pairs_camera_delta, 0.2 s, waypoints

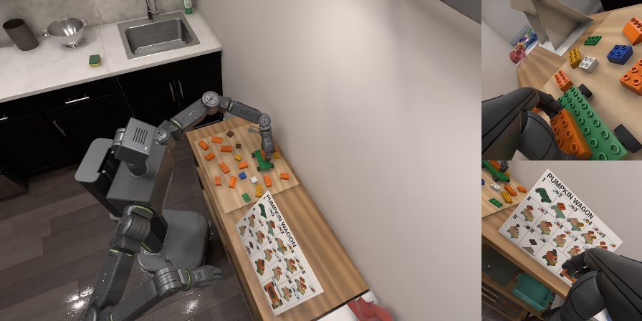R -129 415 930, -2 55 84, 94 -27 20, 81, tips 13 -10 103, 18 89 104, 3 90 105, -11 90 102, -24 88 86. L 136 -33 1453, -2 56 83, -29 -79 54, 57, tips 12 -2 104, 19 -72 105, 4 -72 104, -9 -36 47, -18 -35 43. Base. Camera 2068, 2 -55 -83

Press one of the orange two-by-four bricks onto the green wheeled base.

R: position x=+2 y=-1 z=+1 rotation rx=-0.1 ry=-0.1 rz=+0.1 thumb thumb_x=+0 thumb_y=+0 thumb_z=+0 | L: position x=-1 y=+4 z=+9 rotation rx=-0.1 ry=-0.3 rz=+0.3 grip=-15 thumb thumb_x=+3 thumb_y=-36 thumb_z=-6 index index_x=-1 index_y=+17 index_z=-2 middle middle_x=+0 middle_y=+15 middle_z=-3 ring ring_x=+0 ring_y=+0 ring_z=+0 little little_x=+0 little_y=+0 little_z=+0 | base forward=+0 left=+0 turn_left=+0.0
